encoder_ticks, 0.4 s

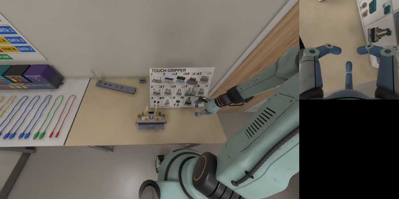R joints 33 24 130 41 37 -24, 329 -112 90, 10 37 -93, 71 -68 -19, 43, tips 0 -29 133, 26 15 133, -26 14 133. Torso joints 318. Base. Head 0 58. Camera 37 210 705, 53 0 -85, 0 -100 0
2426,2325,3527,2517,2469,1771,43,0,-29,133,26,15,133,-26,14,133,318,0,0,2048,2047,2708

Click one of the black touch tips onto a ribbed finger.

2418,2313,3548,2503,2297,1695,43,0,-29,132,26,14,133,-26,14,133,318,0,0,2048,2047,2707
